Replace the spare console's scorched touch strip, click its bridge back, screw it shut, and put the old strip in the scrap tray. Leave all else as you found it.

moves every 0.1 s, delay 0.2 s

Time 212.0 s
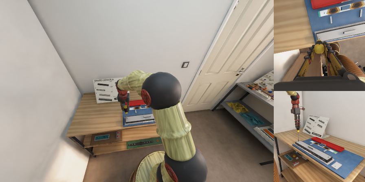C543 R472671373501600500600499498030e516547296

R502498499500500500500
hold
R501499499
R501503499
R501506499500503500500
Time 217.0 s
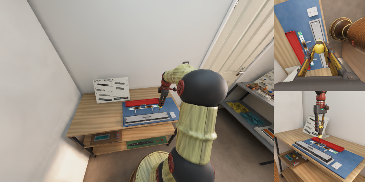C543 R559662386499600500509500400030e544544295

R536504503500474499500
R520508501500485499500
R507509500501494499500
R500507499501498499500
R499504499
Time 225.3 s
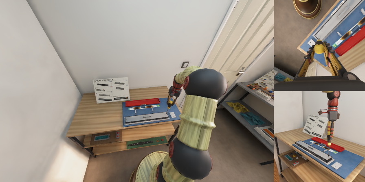C543 R578670391500600500409500541030e551549304

R497498497500443500500
R497498497500443500500
R497498496500443501500
R498498496500443500500
R499498496500443500500
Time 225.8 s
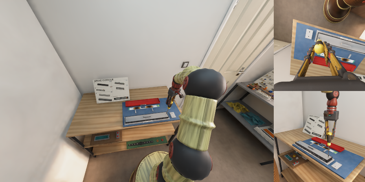C543 R577671391500600500421500439030e551548303

R500497495500444500500
R500498495500448500500
R500498497500467500500
R499498498500488500500
hold
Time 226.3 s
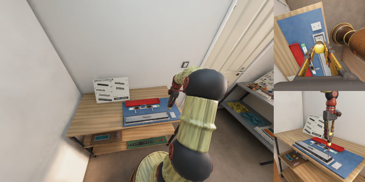C543 R577671389500600500509500400030e550548302

hold
R500502499
R500506499500503500500
R499505500500524500500
R499502500500546500500
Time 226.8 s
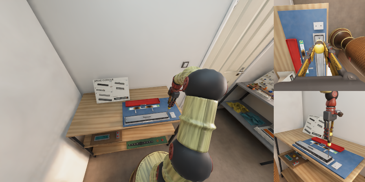C543 R577672389500600500512500401030e550548303

R499501501500556500500
R500501501500558500500
R500501501500558501500
R501501501500558501500
R501501501500559501500
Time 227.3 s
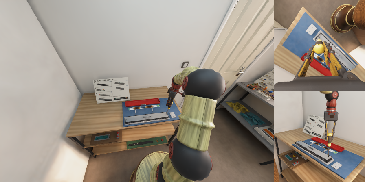C543 R577672391501600500424500435030e551549304

R502501500501559500500
R502501499501559500500
R502501498501558500500
R502501498501558500500
R502501498501559500500
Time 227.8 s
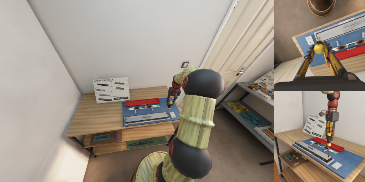C543 R578672392500600499407501537030e551550306

R502501497501559500500
R501501497501558500500
R501501496501558499500
R500501496501559499500
R500501496501559499500
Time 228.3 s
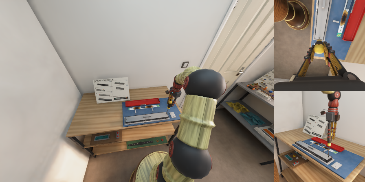C543 R579672391500600499490501600030e552550305

R499501496501558499500
R499501495501558499500
R498501495501559499500
R498501496501559499500
R497501497500554499500
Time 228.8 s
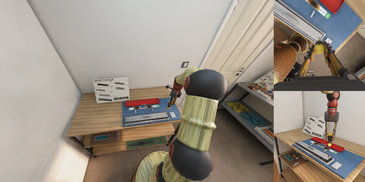C543 R579672389499600500584501554030e552549304

R498497498500530499500
R500493498500502499500
R501493499500474499500
R502495500500453500500
R501497501500445500500
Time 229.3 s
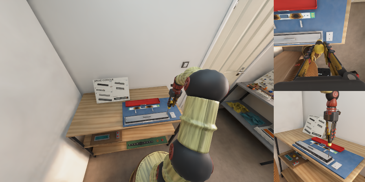C543 R579671388500600500596500527030e551548302

R501498502500444500500
R500498501500443500500
R500498501500443501500
R499498501500443501500
R499498501500443500500
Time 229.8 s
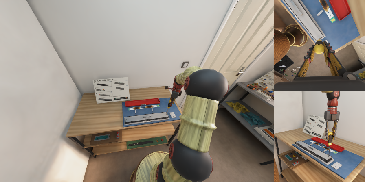C543 R580671390500600500524500597030e552549303

R498498502501444500500
R497498501500444501500
R497498500500443500500
R497498500501443500500
R496497499500443500500
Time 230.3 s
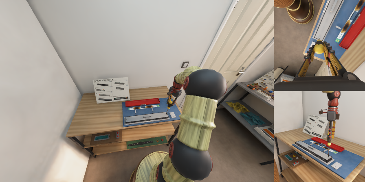C543 R579671391500600500426500568030e551549304

R496497499500443500500
R496498498500443500500
R497499497500443500500
R497498497500443500500
R497498496500443501500
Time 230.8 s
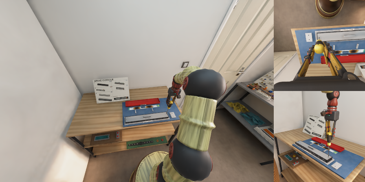C543 R577671391500600500406500467030e551549304

R498498495500443501500
R499498495500443500500
R500498495500443500500
R500498496500447500500
R500498497500467500500
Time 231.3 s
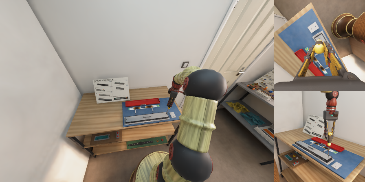C543 R576671389500600500484500401030e550548303

hold
hold
hold
R499499499
R499500499500499500500
R499503499
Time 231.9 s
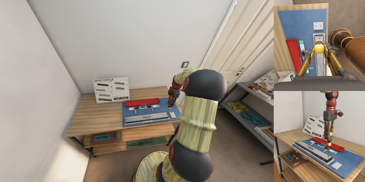C543 R577671389500600499513499401030e550548303

R499505499501504500500
R499504499500524500500
R499501501500546500500
R499501502500556500500
R500501502500558501500
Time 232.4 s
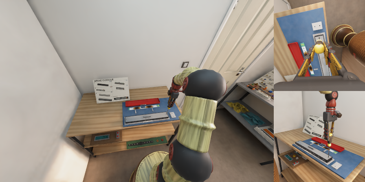C543 R576672390501600500479500402030e550549304

R501501501500559501500
R501501500501559501500
R501501500501558500500
R501501500501558500500
R502501499501559501500
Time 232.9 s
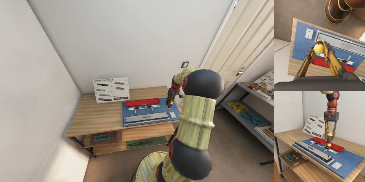C543 R577672392501600499404500473030e551550305

R502501499501559501500
R502501498501559500500
R502501498501558500500
R502501497502558500500
R501501496502559500500
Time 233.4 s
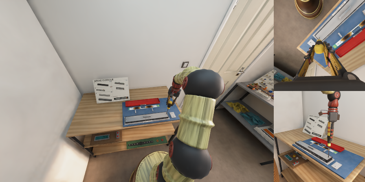C543 R579672392500600499432501573030e552550306

R500501496502559500500
R500501496501558500500
R500501497501558500500
R499501496501559499500
R498501496501559499500
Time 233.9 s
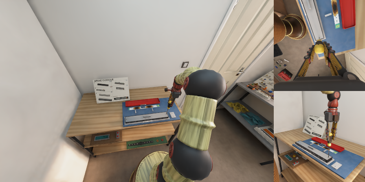C542 R580672390500600499533501594030e552550305

R498501496501559499500
R498501496501559499500
R497501497501554499500
R498497498501530499500
R500493499501502499500
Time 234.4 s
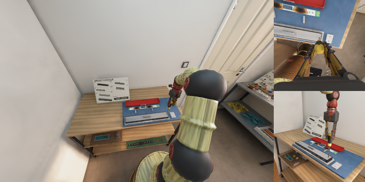C542 R579672389500600500599500516030e551549304

R501493499501474500500
R502495500500453500500
R501497500500445500500
R501497501500444500500
R500498501500443500500
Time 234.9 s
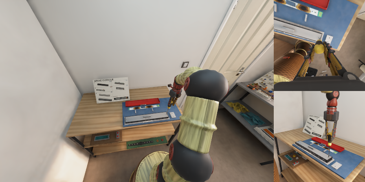C543 R579671389500600500578500563030e551549303

R500498501500443500500
R499498502500443501500
R499498502500443501500
R498498502501443500500
R497498501501443500500
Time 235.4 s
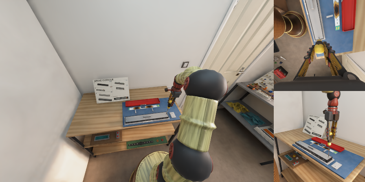C543 R579671391500600500481500598030e552549304

R497498500500443500500
R497498499500444500500
R496498499500444500500
R496498499500443500500
R496498498500443500500
